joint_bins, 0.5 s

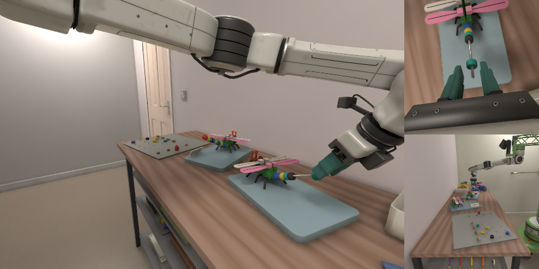R joints -24 83 99 62 -62 -104 46, 902 38 141, -6 60 -80, 99 10 0, 33. Torso joints 518. Base. Camera 516 -265 325, 27 94 -23, 96 -28 -1

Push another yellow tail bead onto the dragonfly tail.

91 133 108 154 102 134 116 90 127 128 128 128
